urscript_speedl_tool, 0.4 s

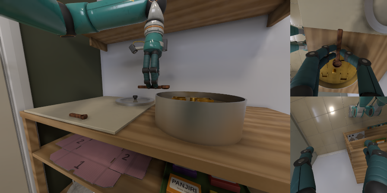R 388 -100 -170, 0 100 0, -82 0 57, 126, tips 0 -75 146, 12 74 147, -12 74 147. L 27 6 327, 0 100 0, 34 0 94, 7, tips 0 11 145, 12 -13 146, -12 -14 146. Base. Head 34 9. Camera 121, 0 15 99, 100 0 0

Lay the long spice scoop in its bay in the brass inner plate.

speedl(in_tool([0.000, 0.000, 0.000, 0.00, 0.00, 0.00]), a=5) # right
rq_move(0) # right
set_thumb([0.000, 0.000, 0.000]) # right
set_index([0.000, 0.000, 0.000]) # right
set_middle([0.000, 0.000, 0.000]) # right
speedl(in_tool([-0.208, 0.055, 0.004, 0.01, -0.01, -0.04]), a=5) # left
rq_move(255) # left
set_thumb([0.000, 0.000, 0.000]) # left
set_index([0.000, 0.000, 0.000]) # left
set_middle([0.000, 0.000, 0.000]) # left
set_base([0.000, 0.000, 0.000])
set_head([0.00, 0.00])
